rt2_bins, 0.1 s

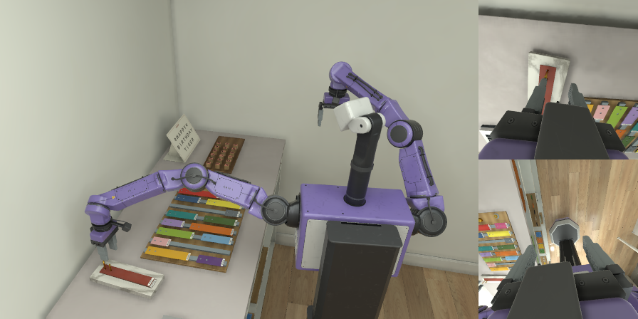R 488 30 1269, 0 0 -100, 0 -100 0, 94. L 17 837 938, 0 1 -100, 97 -22 0, 45. Base. Camera -972 280 1998, 84 7 -54, 9 -100 1

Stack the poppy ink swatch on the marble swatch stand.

0 128 128 128 128 128 128 0 146 122 128 127 128 129 133 128 128 128
